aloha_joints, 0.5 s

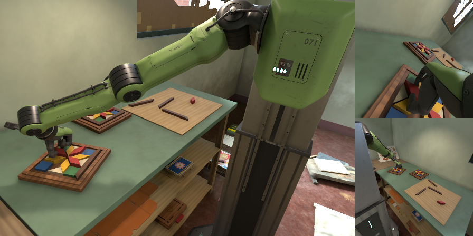R joints 38 43 22 -91 124, 342 -642 37, -1 -4 -100, -94 -35 2, 13, tips 17 27 107, 18 65 108, 6 45 64, -11 42 57. Torso joints 793. Base. Camera 727 31 572, -78 -42 -47, -51 86 9
[0.669, 0.742, 0.388, -1.595, 2.163, 0.13, 0.017, 0.027, 0.107, 0.018, 0.065, 0.108, 0.006, 0.045, 0.064, -0.011, 0.042, 0.057, 0.793, 0.000, 0.000, 0.000]

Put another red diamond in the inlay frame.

[0.669, 0.742, 0.388, -1.596, 2.163, 0.19, 0.017, 0.023, 0.107, 0.018, 0.069, 0.108, 0.006, 0.045, 0.064, -0.011, 0.042, 0.057, 0.794, 0.000, 0.000, 0.000]
